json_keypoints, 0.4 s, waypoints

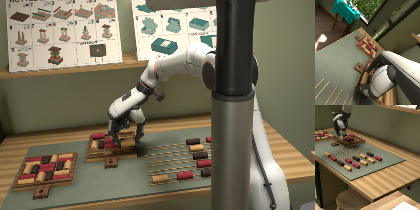R 646 195 92, 12 -3 -99, 15 99 -1, 28, tips 21 32 176, 22 100 178, 9 63 90, -14 58 81, -31 59 73. Base. Camera -401 340 629, 90 -23 -36, -27 -96 -6
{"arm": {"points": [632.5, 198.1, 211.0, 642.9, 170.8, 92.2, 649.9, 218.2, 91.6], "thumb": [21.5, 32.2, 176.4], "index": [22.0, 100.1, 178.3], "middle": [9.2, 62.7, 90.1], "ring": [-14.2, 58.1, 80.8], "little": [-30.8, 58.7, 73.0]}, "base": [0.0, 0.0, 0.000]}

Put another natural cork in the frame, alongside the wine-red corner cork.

{"arm": {"points": [712.3, 253.4, 208.1, 733.0, 232.9, 90.5, 738.2, 266.5, 90.4], "thumb": [22.4, 42.5, 175.1], "index": [22.9, 90.0, 176.3], "middle": [9.2, 63.7, 89.1], "ring": [-14.3, 61.2, 79.3], "little": [-30.7, 59.5, 72.4]}, "base": [-0.1, 0.1, 0.000]}
